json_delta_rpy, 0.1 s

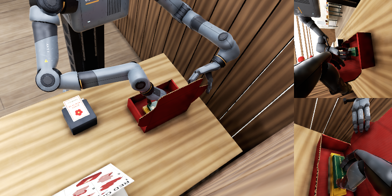R 514 59 70, 0 0 -100, 61 79 1, 35, tips 16 20 123, 26 72 125, 6 71 124, -15 73 121. L 600 232 173, 60 -45 -65, 61 80 1, 59, tips 17 -9 124, 27 -84 125, 6 -85 124, -16 -85 121. Base. Camera 891 -428 1055, -36 40 -84, 56 81 14

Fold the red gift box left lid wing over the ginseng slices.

{"right": {"position": {"x": -0.1, "y": 0.4, "z": 0.5}, "grip": 0.33, "thumb": {"thumb_x": -0.8, "thumb_y": -1.6, "thumb_z": 0.1}}, "left": {"position": {"x": -8.0, "y": -3.2, "z": 0.0}, "rotation": {"roll": 0.1, "pitch": 0.0, "yaw": 4.1}}}
